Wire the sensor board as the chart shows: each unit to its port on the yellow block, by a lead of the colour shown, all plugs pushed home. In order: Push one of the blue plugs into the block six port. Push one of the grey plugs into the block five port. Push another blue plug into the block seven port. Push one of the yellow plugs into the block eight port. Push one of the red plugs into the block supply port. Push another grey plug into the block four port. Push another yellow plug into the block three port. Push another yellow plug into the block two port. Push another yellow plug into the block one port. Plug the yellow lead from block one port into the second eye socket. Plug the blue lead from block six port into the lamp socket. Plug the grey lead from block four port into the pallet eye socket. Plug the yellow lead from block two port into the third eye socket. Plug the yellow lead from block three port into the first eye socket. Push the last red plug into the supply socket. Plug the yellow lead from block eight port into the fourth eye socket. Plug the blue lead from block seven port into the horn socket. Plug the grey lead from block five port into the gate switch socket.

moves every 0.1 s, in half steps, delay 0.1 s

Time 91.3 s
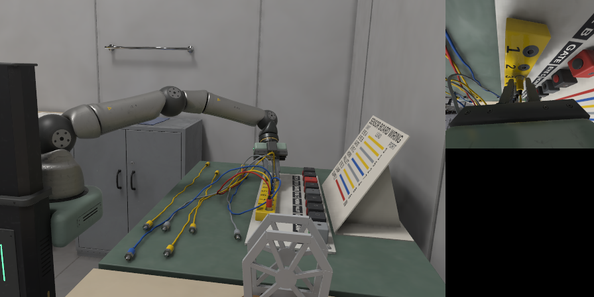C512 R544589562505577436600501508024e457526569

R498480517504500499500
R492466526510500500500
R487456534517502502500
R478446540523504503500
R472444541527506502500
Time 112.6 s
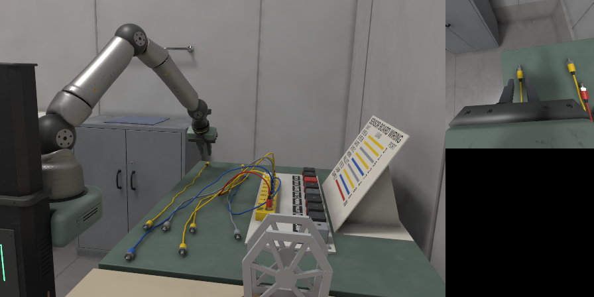C512 R484586643513584553597500477024e428479562

hold
hold
hold
hold
hold
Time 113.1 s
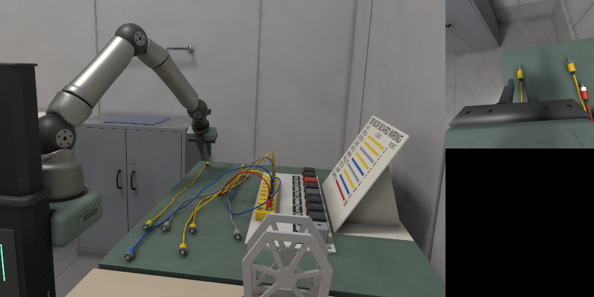C512 R484586643513584553597500477024e428479562

hold
hold
hold
hold
hold
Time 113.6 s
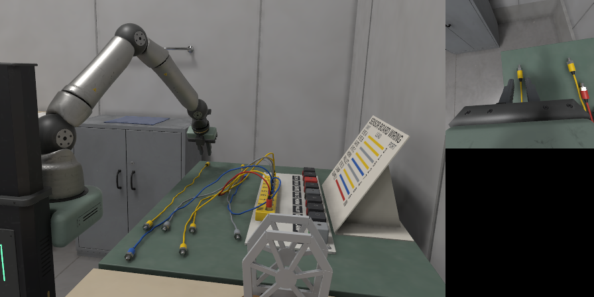C512 R484586643513584553597500477024e428479562

hold
hold
hold
hold
hold
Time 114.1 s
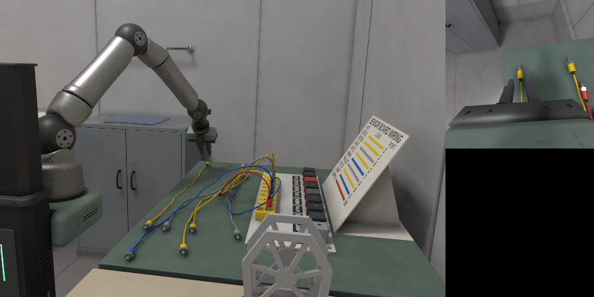C512 R484586643513584553597500477024e428479562

hold
hold
hold
hold
hold
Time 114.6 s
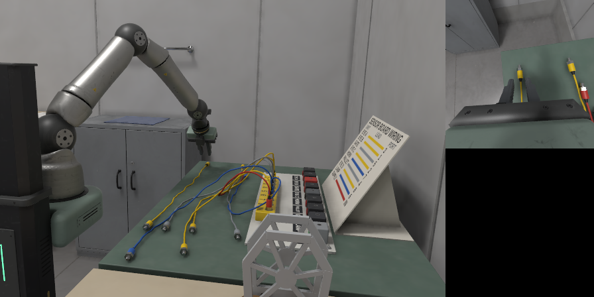C512 R484586643513584553597500477024e428479562

hold
hold
R501506506506500499500
R503514512514500497500
R505518513518500496500
